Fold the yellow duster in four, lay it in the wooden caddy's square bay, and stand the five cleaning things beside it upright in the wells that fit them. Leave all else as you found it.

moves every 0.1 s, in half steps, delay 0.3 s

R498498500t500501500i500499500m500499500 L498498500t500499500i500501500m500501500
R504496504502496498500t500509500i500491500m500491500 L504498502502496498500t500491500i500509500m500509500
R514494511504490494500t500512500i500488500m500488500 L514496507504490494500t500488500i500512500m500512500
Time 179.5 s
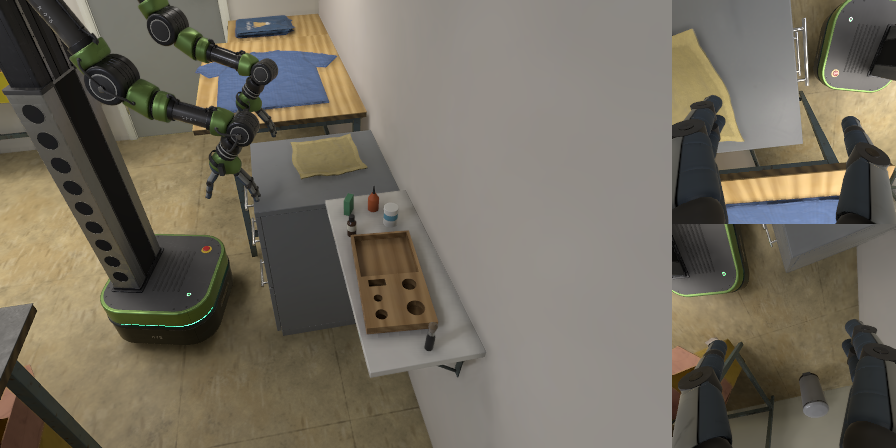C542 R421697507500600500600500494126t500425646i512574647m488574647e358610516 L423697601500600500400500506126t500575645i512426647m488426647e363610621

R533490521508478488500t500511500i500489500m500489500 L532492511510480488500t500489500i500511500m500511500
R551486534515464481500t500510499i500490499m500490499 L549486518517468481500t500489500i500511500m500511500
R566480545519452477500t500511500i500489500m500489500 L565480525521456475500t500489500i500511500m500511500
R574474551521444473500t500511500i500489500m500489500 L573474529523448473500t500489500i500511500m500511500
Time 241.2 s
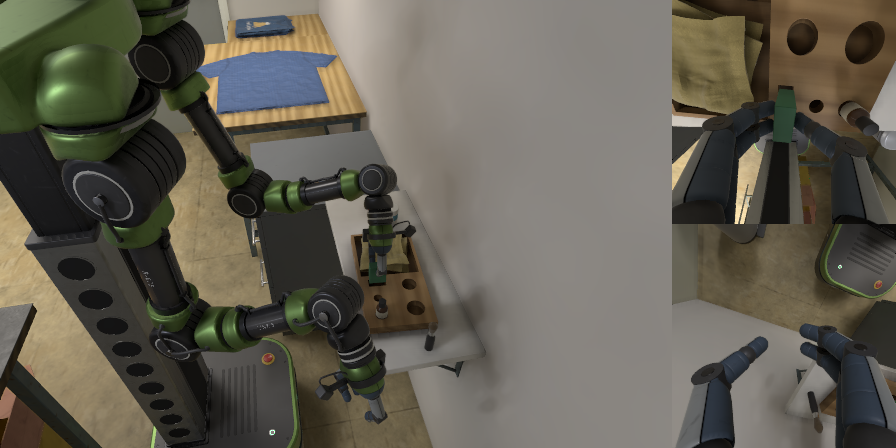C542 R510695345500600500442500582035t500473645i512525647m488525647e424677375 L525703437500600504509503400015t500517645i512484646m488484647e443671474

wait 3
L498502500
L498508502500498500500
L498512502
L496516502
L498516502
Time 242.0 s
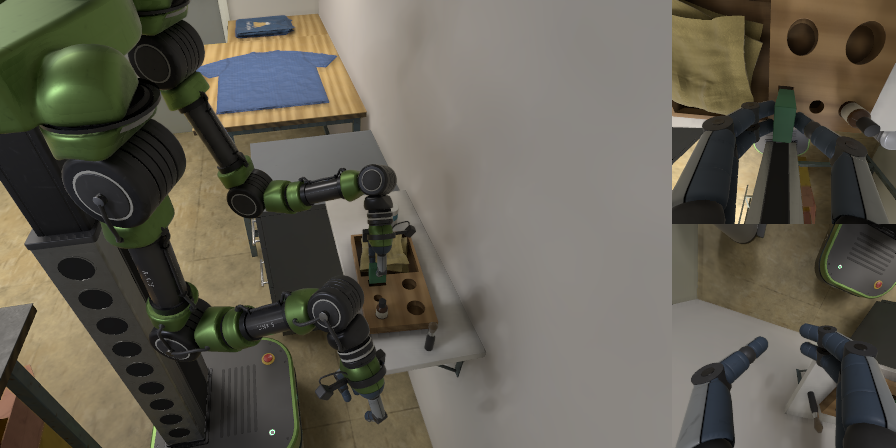C542 R510695345500600500442500582035t500473645i512525647m488525647e424677375 L525703437500600503509503400015t500517645i512484646m488484647e443671474

L496518502
hold
hold
hold
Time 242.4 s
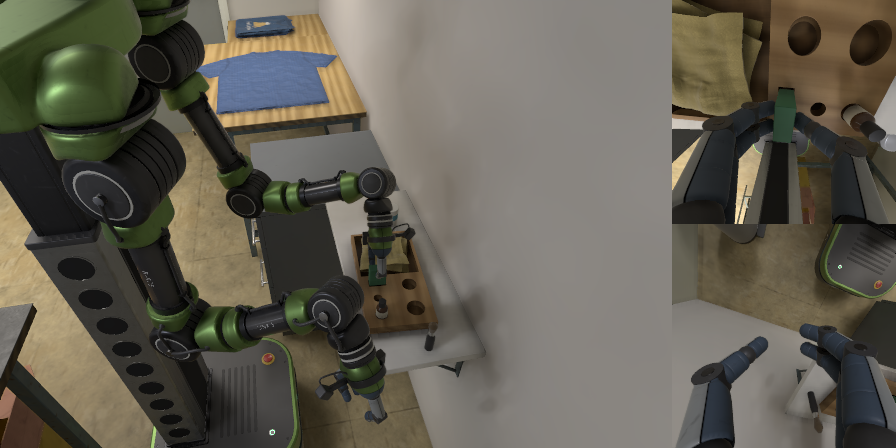C542 R510695345500600500442500582035t500473645i512525647m488525647e424677375 L525705437500600503509503401015t500517645i512484646m488484647e443671474

Lt500487495i500512495m500512495
hold
hold
L500508500
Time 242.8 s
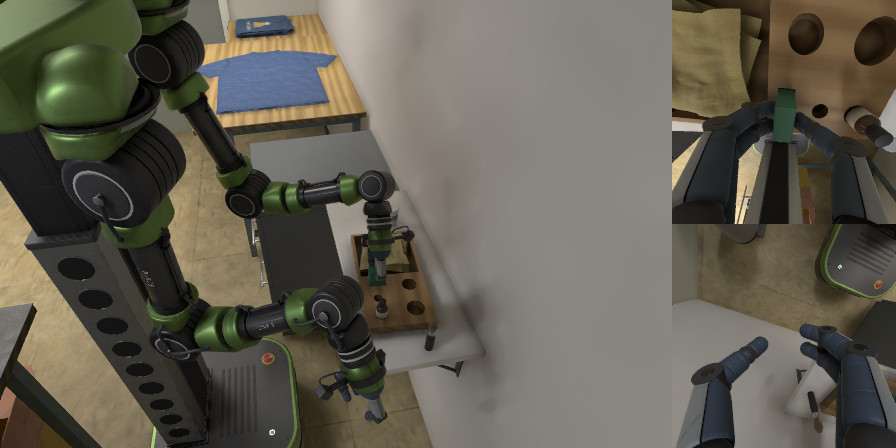C542 R510695345500600500442500582035t500473645i512525647m488525647e424677375 L525707437500600503509503401015t500517645i512484646m488484647e442671475

L498516500
L498524500
L498522500
L498516502
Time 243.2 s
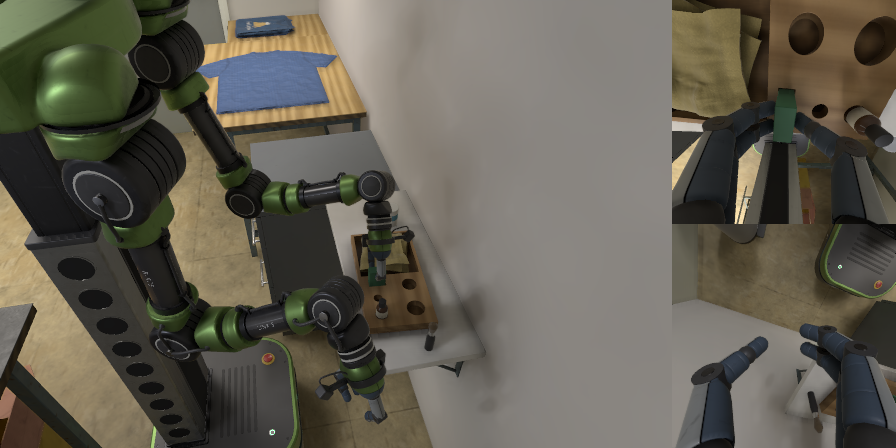C542 R510695345500600500442500582035t500473645i512525647m488525647e424677375 L525707437500600503509503401015t500517645i512485646m488484646e442671475

hold
hold
hold
Lt500493498i500506498m500506498
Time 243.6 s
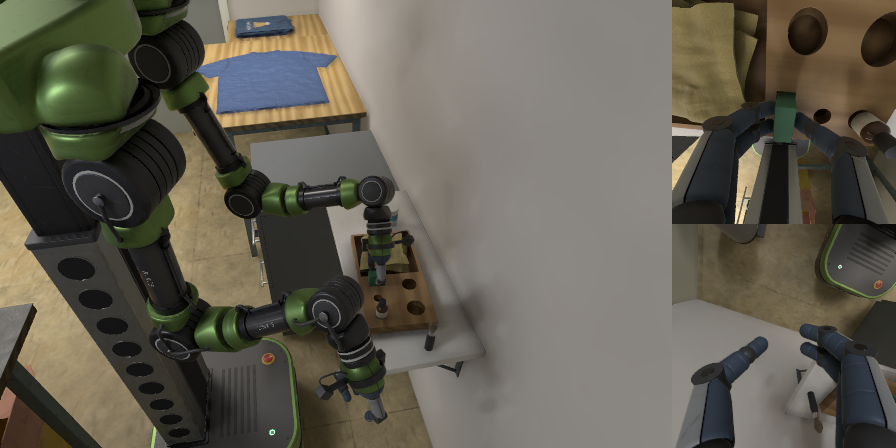C542 R510695345500600500442500582035t500473645i512525647m488525647e424677375 L525711437500600503509503400015t500517645i512485646m488484646e441672475

Lt500500501i500501500m500500501
Lt500502500i500499500m500499500
Lt500503500i500497500m500497500
Lt500503499i500496499m500496499
Li500497500
Li500497500m500497500
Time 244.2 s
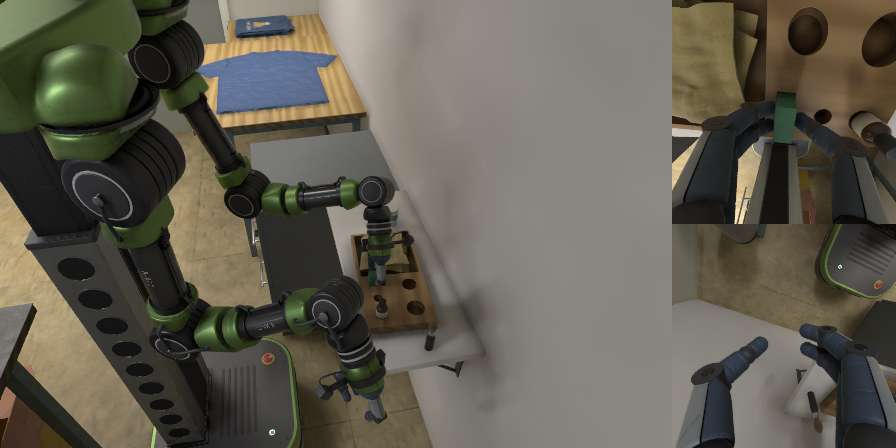C542 R510695345500600500442500582035t500473645i512525647m488525647e424677375 L525711437500600503509503400018t500519645i512483646m488483647e441672475

Lt500501501
Lt500501501
Lt500501501i500499501
Lt500501500m500499500
Li500499500
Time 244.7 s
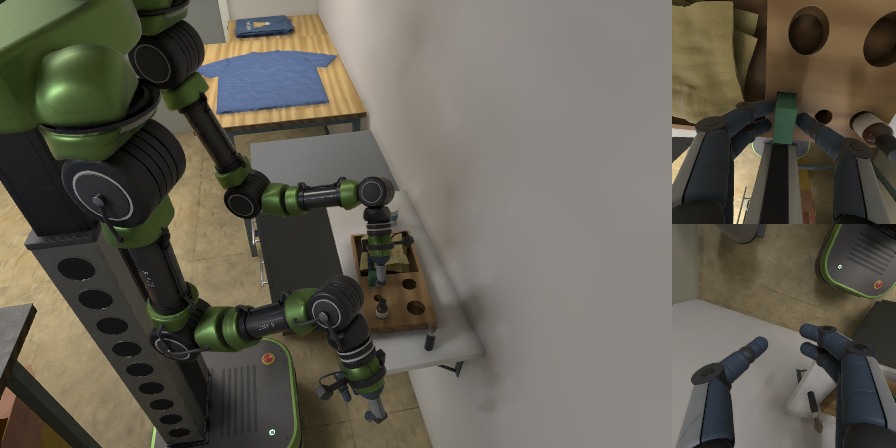C542 R510695345500600500442500582035t500473645i512525647m488525647e424677375 L525711437500600503509503401026t500522645i512478647m488479646e441672475

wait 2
L500482502t500505500i500495500m500495500
L500464508t500513500i500487500m500487500
L507444534500494500500t500513500i500487500m500487500
L513436565500488500500
L522448601498478500500m500496500
L527468625498472500500
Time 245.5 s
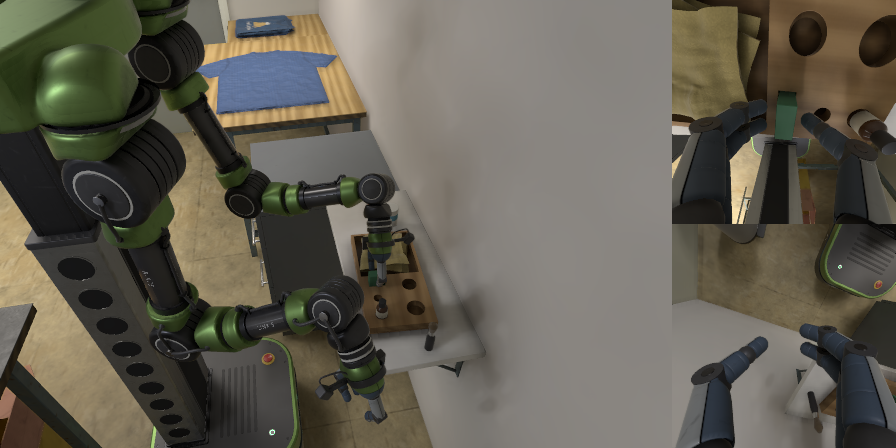C542 R510695345500600500442500582035t500473645i512525647m488525647e424677375 L525709438500600503509503401037t500528645i512473647m488474646e442671475

L528486639498466500500
L530494645498464500500
L530496647498464498500
L532496647500464498500
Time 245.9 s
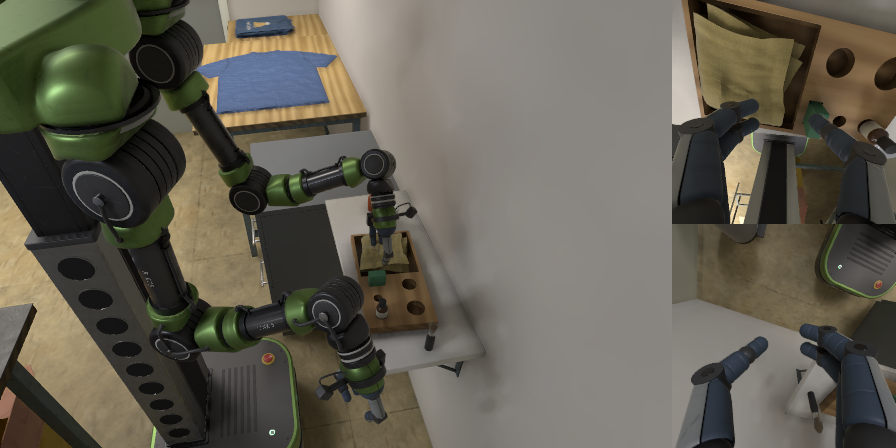C542 R510695345500600500442500582035t500473645i512525647m488525647e424677375 L529701453500600502521502402054t500536645i512464646m488465646e443671478

L532496647500464498500
L532496645500464500500
L530498641498464500500
L529504631500468500500
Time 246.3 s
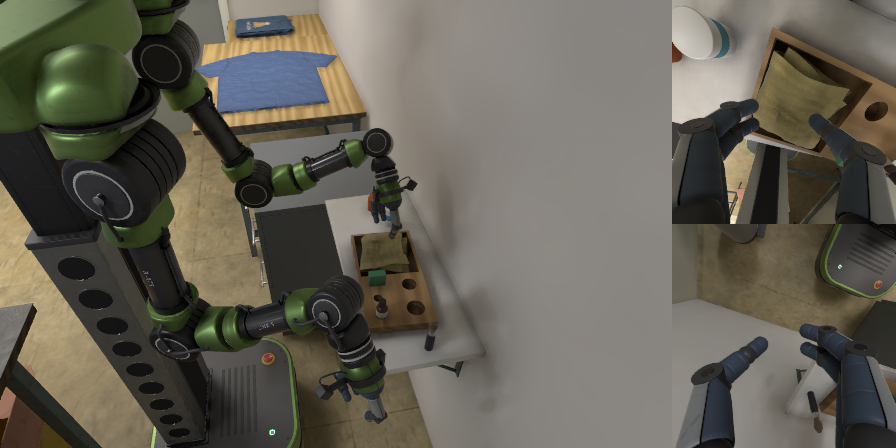C542 R510695345500600500442500582035t500473645i512525647m488525647e424677375 L534700476500600501540501408054t500537645i512464646m488465646e444671485

L520516599500476498500
L513526563
L505524530
hold
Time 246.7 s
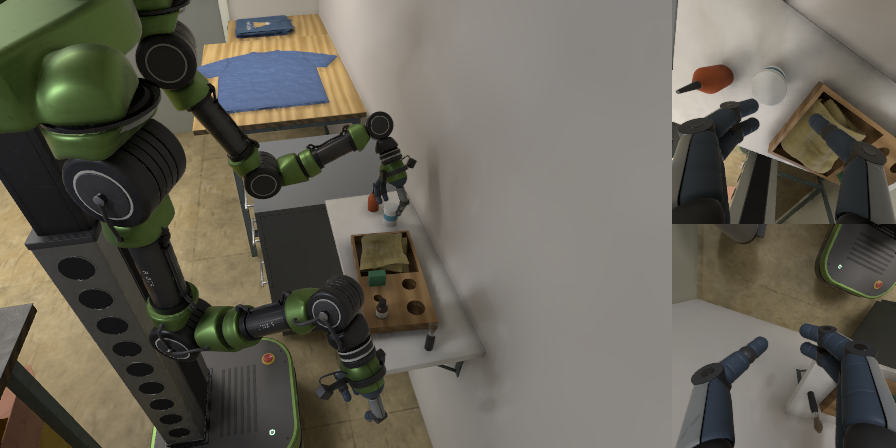C542 R510695345500600500442500582035t500473645i512525647m488525647e424677375 L539701499500600500557500418055t500537645i512464646m488465646e448669492

hold
hold
hold
hold
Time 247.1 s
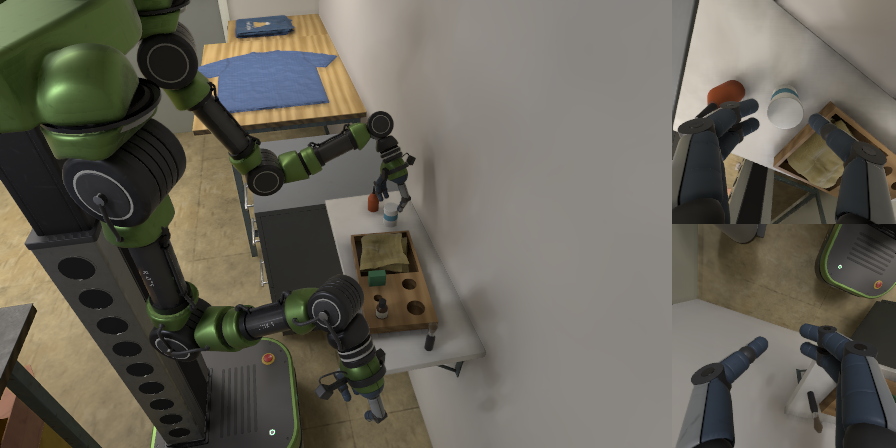C542 R510695345500600500442500582035t500473645i512525647m488525647e424677375 L540704504500600500560500420055t500537645i512464646m488465646e449668494

hold
L498506498500500502500t500498500i500502500m500502500
L498516496t500494500i500504500m500504500
L498528496t500498500i500502500m500502500
L498534498t500501500i500499500m500499500
L498534498i500499500
L498528500
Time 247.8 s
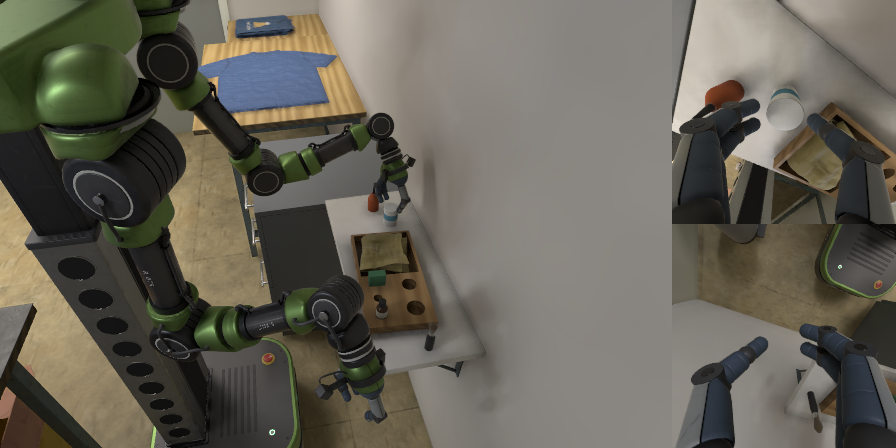C542 R510695345500600500442500582035t500473645i512525647m488525647e424677375 L540706504500600500560500420049t500533645i512466646m488467646e449668494

L498518500
L498510500
hold
hold
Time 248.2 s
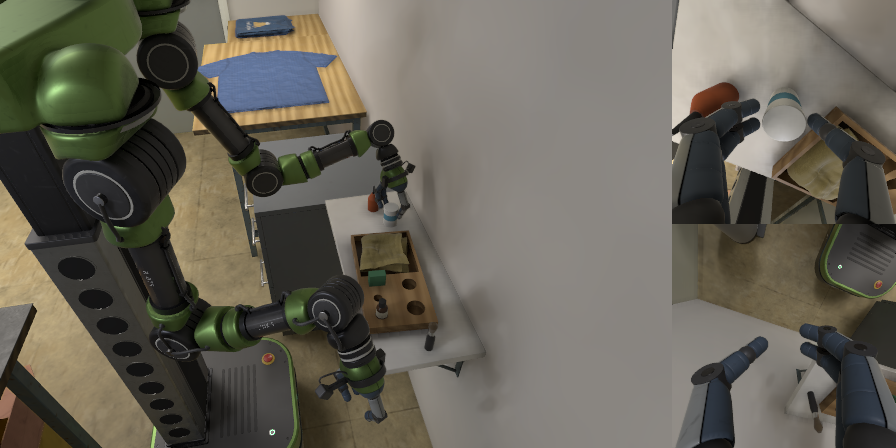C542 R510695345500600500442500582035t500473645i512525647m488525647e424677375 L540711504499600500560500420052t500535645i512466646m488466646e448669494

hold
Lt500496500i500504500m500504500
Lt500495500i500505500m500505500
hold
Lt500495500i500505500m500505500
Lt500495500i500505500m500505500
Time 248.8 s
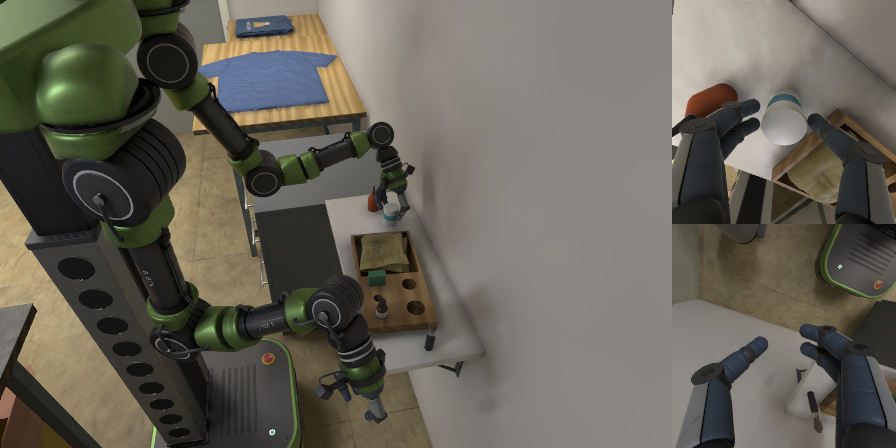C542 R510695345500600500442500582035t500473645i512525647m488525647e424677375 L540712504500600500560500420051t500535645i512466646m488466646e448669494

Lt500495500i500505500m500505500
Lt500499500i500505500m500505500
Lt500497499i500502499m500502499
Lt500491497i500506498m500506498
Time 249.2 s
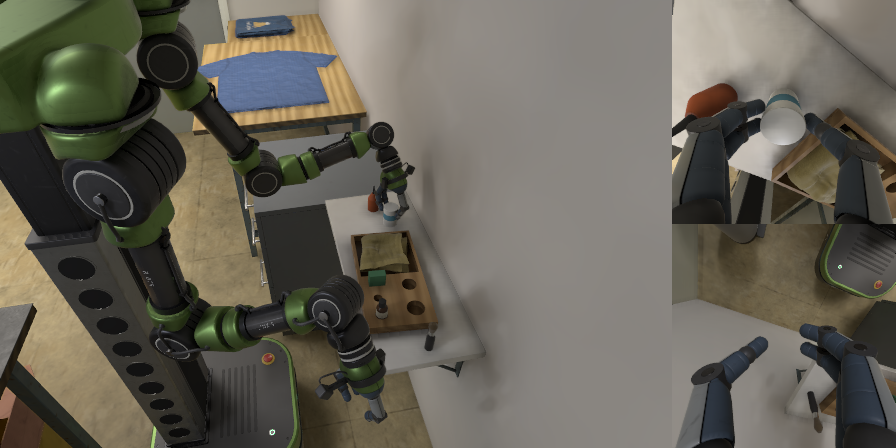C542 R510695345500600500442500582035t500473645i512525647m488525647e424677375 L540712504500600500560500420039t500529645i512472646m488472646e448669494

Lt500485495i500509497m500509497
Lt500484495i500511497m500511497
hold
Lt500486496
hold
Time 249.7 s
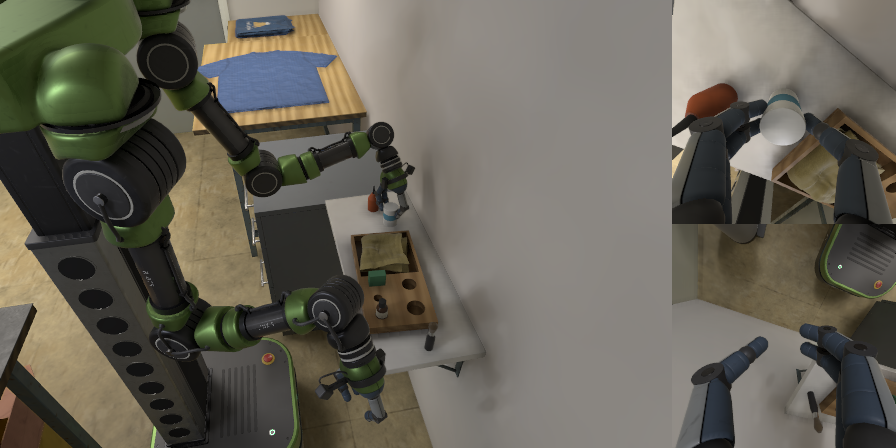C542 R510695345500600500442500582035t500473645i512525647m488525647e424677375 L540712504500600500560500420035t500527645i512474646m488474646e448669494

hold
L498484500
L498466498
L495438484500502500500
L493422466500506500500
L487424431500518500500
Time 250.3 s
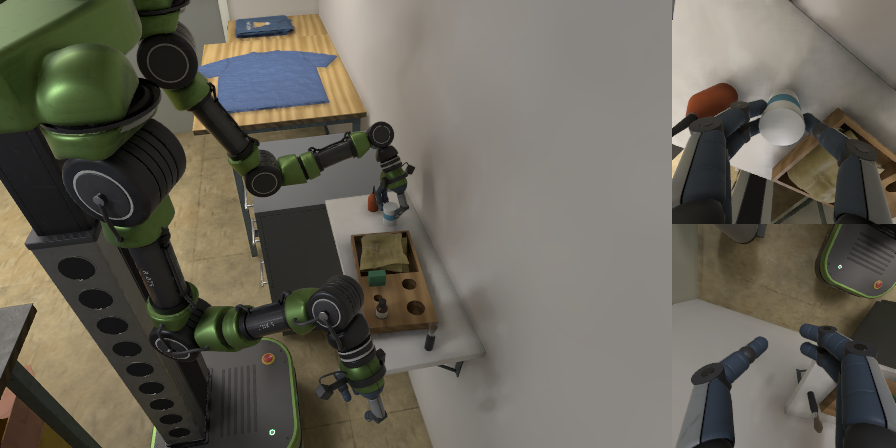C542 R510695345500600500442500582035t500473645i512525647m488525647e424677375 L540711504499600500560500420035t500526644i512474646m488474646e448669494

L482442401500532500500
L479464377500542500500
L481480367498548500500
L486488361498550500500
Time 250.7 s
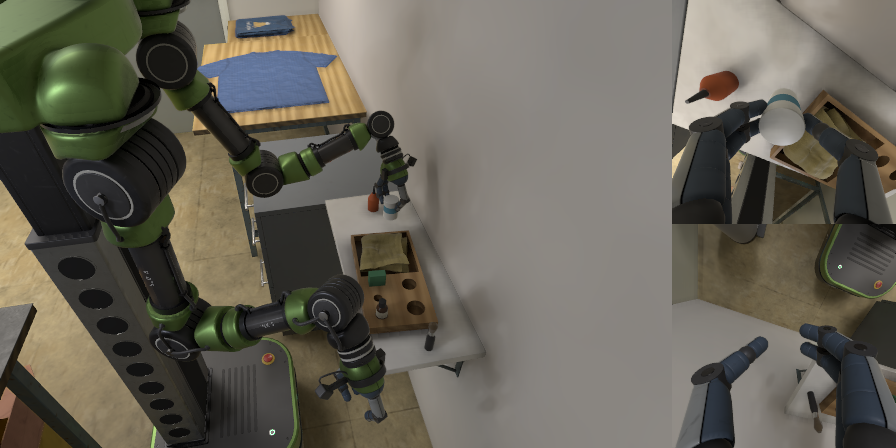C542 R510695345500600500442500582035t500473645i512525647m488525647e424677375 L540701499500600500558500418035t500526644i512474646m488474646e449668493

L492492362498550500500
L496492362500550500500
L502492362500548500500
L508490360498548500500
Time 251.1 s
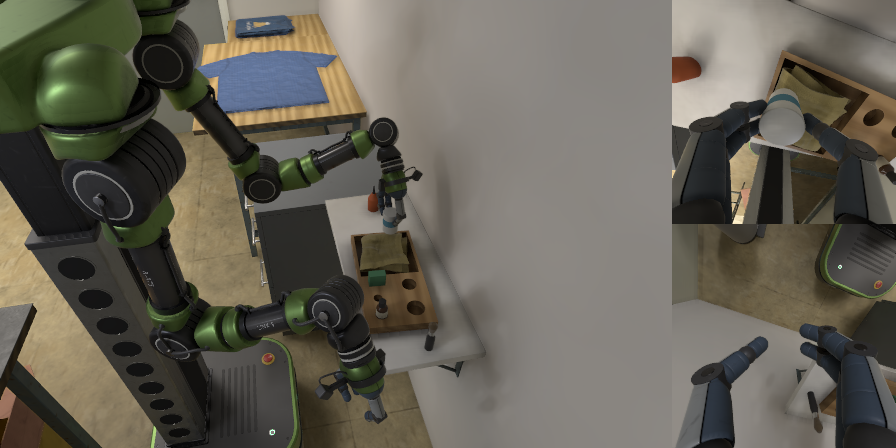C542 R510695345500600500442500582035t500473645i512525647m488525647e424677375 L537697477500600500533500405035t500526644i512474646m488474646e449669487

L514490360498548500500
L522490363498548500500
L526490365498550500500
L532492365498550500500
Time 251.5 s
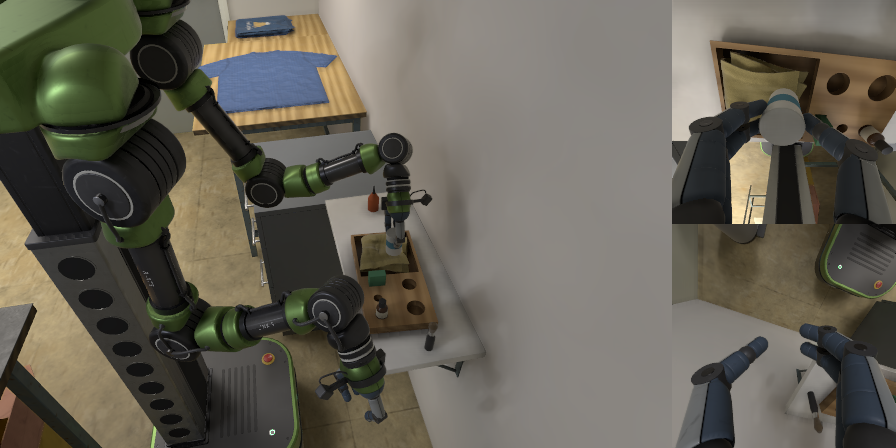C542 R510695345500600500442500582035t500473645i512525647m488525647e424677375 L538696454500600500506500400035t500526644i512474646m488474646e454667480

L535494369498548500500
L535512381500542500500
L530530401500534500500
L519544433
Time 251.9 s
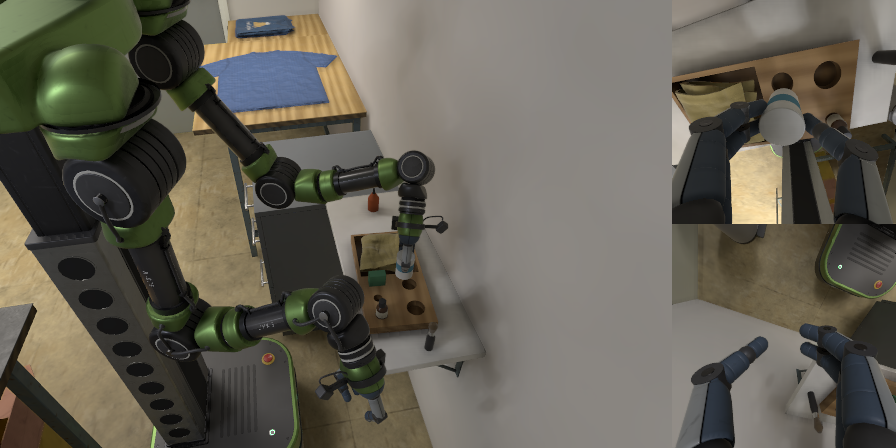C542 R510695345500600500442500582035t500473645i512525647m488525647e424677375 L542695433500600500479500402035t500526644i512474646m488474646e463660471

L509544464498510498500
L502532488498504498500
L500516498
hold
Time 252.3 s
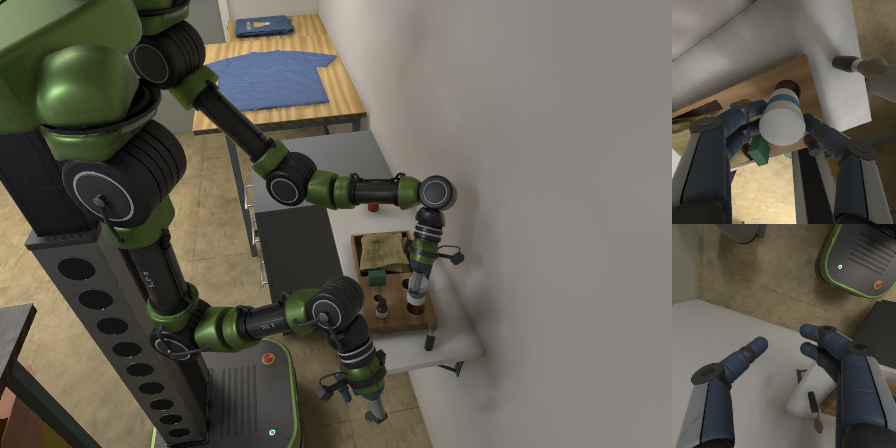C542 R510695345500600500442500582035t500473645i512525647m488525647e424677375 L547699417499600501462500408035t500526644i512474646m488474646e473651462

hold
hold
hold
Lt500487497i500512497m500512497
hold
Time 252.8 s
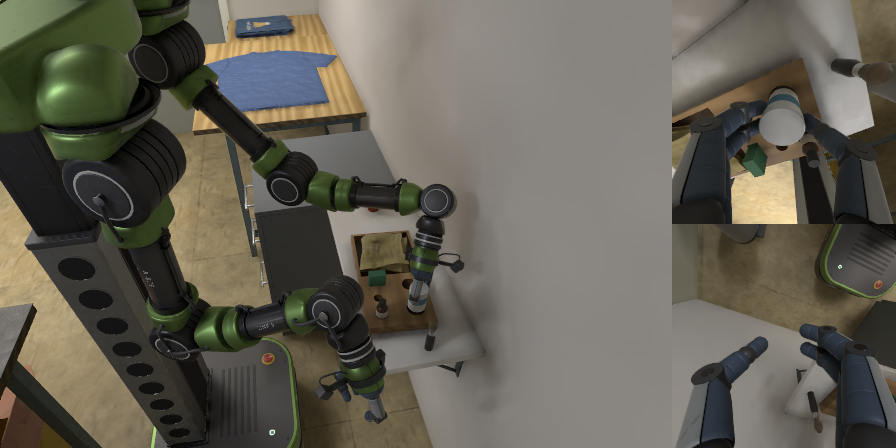C542 R510695345500600500442500582035t500473645i512525647m488525647e424677375 L548703416500600500461500408035t500526644i512474646m488474646e473650461

hold
L496502504
L496506504
L496510504
L498514504
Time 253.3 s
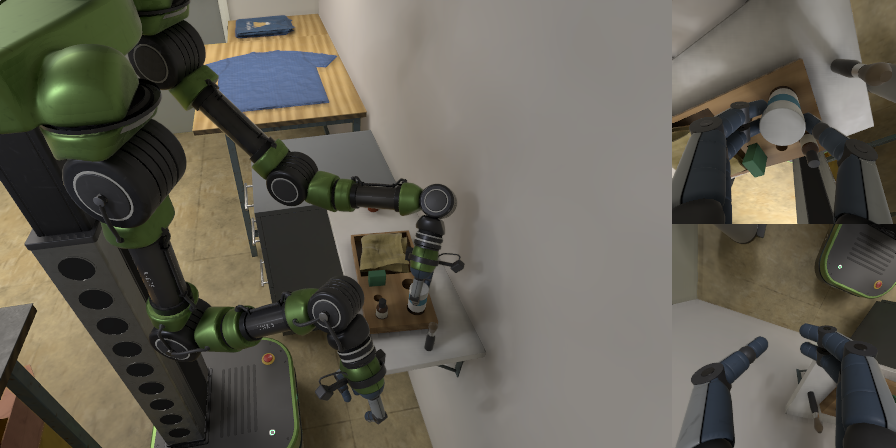C542 R510695345500600500442500582035t500473645i512525647m488525647e424677375 L548703416500600500461500408035t500526645i512474646m488474646e473650461

L498516504
L498516502
hold
hold
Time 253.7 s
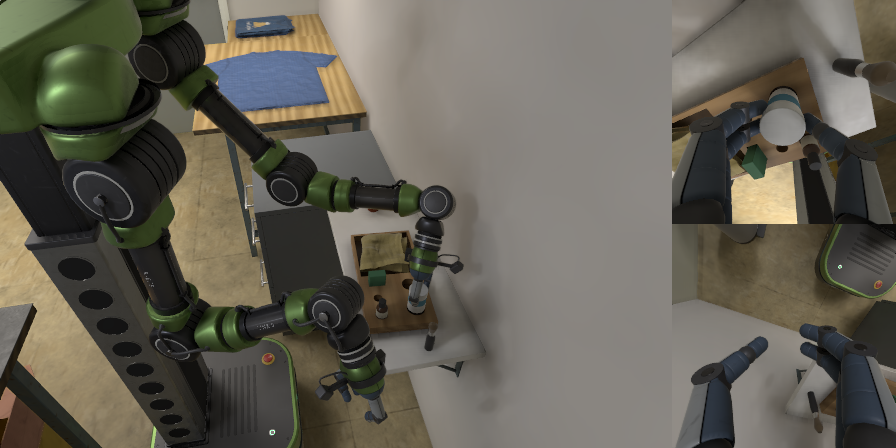C542 R510695345500600500442500582035t500473645i512525647m488525647e424677375 L548704416500600500461500408035t500526645i512474646m488474646e473650461

L498500502
hold
hold
hold
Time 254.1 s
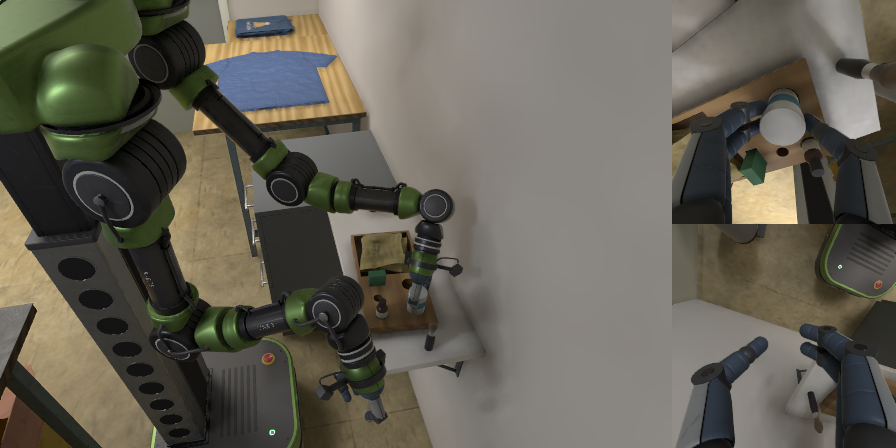C542 R510695345500600500442500582035t500473645i512525647m488525647e424677375 L548706417500600500461500408035t500526645i512474646m488474646e473650461

L496508502
L496516502
L496522502
L498522500
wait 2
L498502502
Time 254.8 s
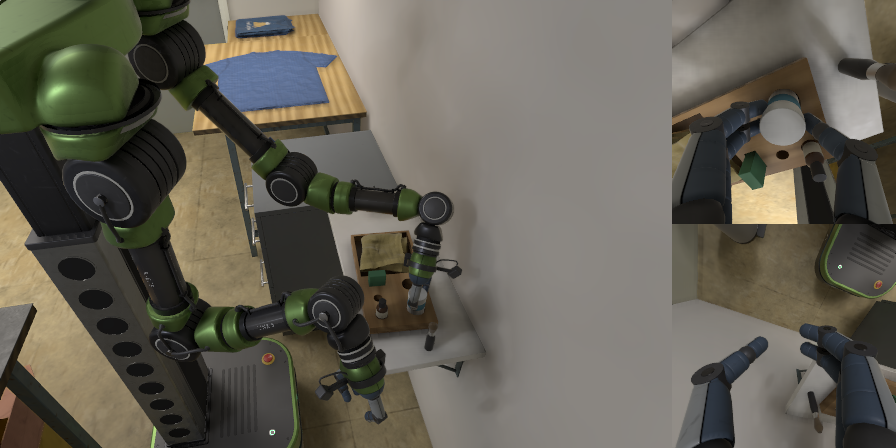C542 R510695345500600500442500582035t500473645i512525647m488525647e424677375 L548708417500600500461500408035t500526645i512474646m488474646e473651461

hold
hold
Lt500493499i500506499m500506499
Lt500499500i500500501m500500501
Lt500501500i500498500m500498500
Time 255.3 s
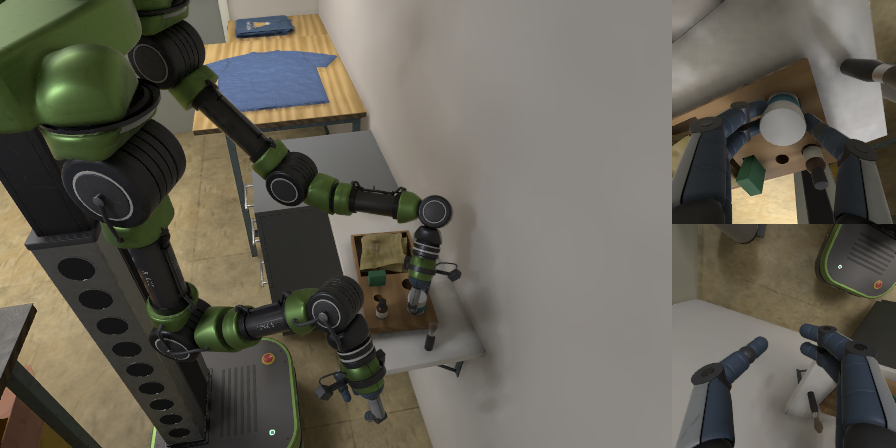C542 R510695345500600500442500582035t500473645i512525647m488525647e424677375 L548710416500600500461500408035t500527645i512475646m488474646e473650461

Lt500502500i500497500m500497500
Lt500504500i500496500m500496500
Lt500507500i500493500m500494500
hold
Lm500496500
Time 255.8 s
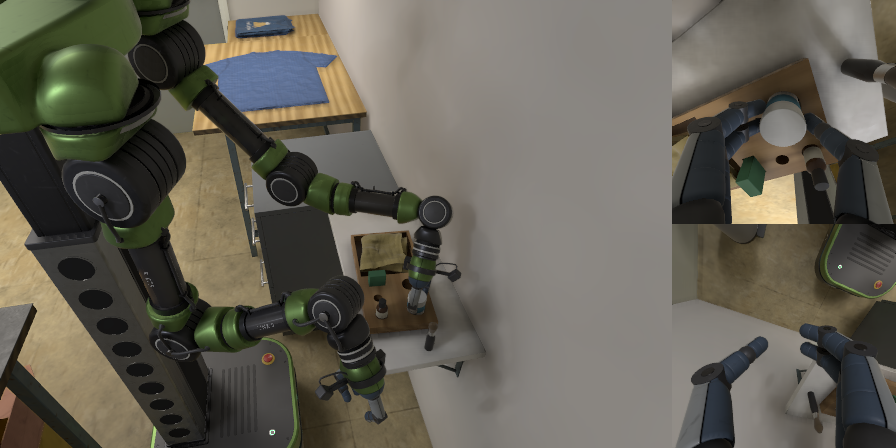C542 R510695345500600500442500582035t500473645i512525647m488525647e424677375 L548711417500600500461500408040t500529645i512472646m488472646e473650461

hold
hold
hold
hold
L498482502498500496500
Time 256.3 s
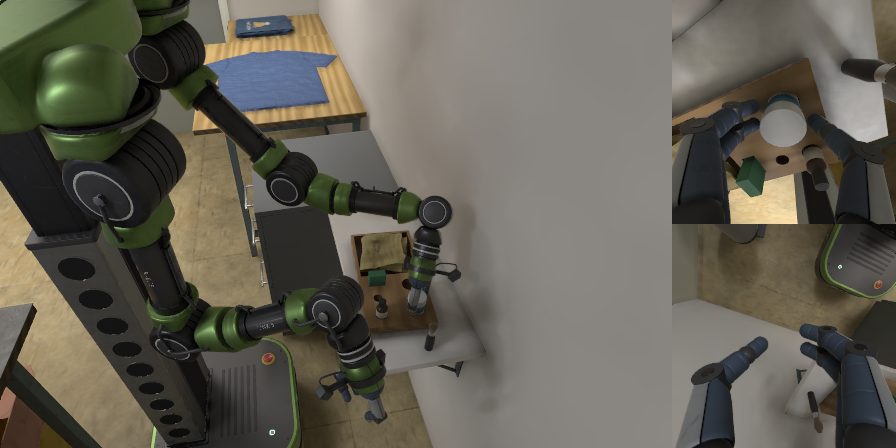C542 R510695345500600500442500582035t500473645i512525647m488525647e424677375 L548711417500600500461500408052t500535645i512466646m488466646e473650461

L496466504496500492500
L492444512491504482500
L487434521487512471500
L478444537486522461500
L474466549488532455500
L470484559492538452500
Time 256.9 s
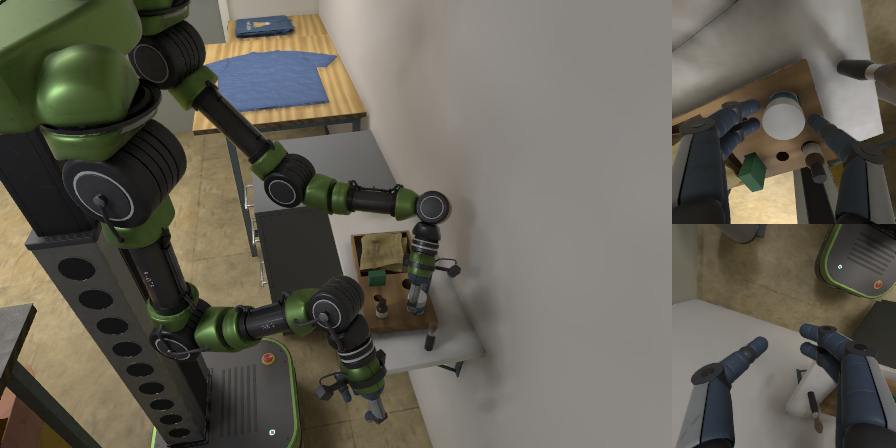C542 R510695345500600500442500582035t500473645i512525647m488525647e424677375 L548708417502600499461500408052t500535645i512466646m488466646e471653462

L471494561496542450500
L471496563500542448500
L471496565504542448500
L469496567512542450500
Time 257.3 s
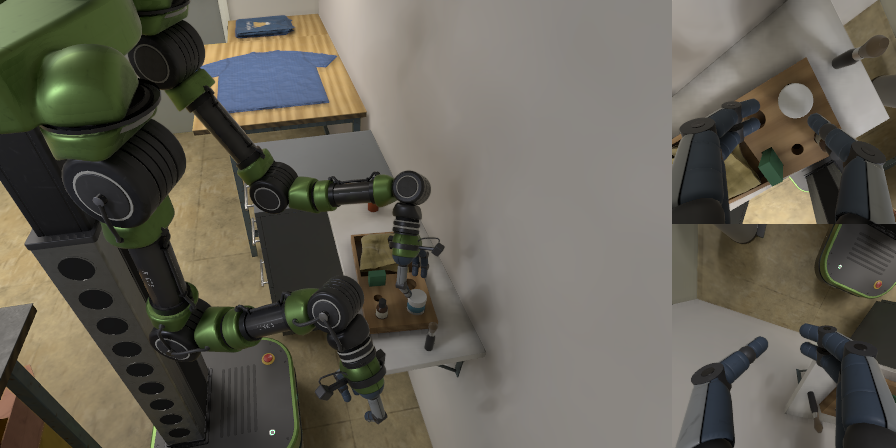C542 R510695345500600500442500582035t500473645i512525647m488525647e424677375 L545700423525596489448504415052t500535645i512466646m488466646e459663469

L471496571518542453500
L471496573524542455500
L473496575530542459500
L473496577536540461500
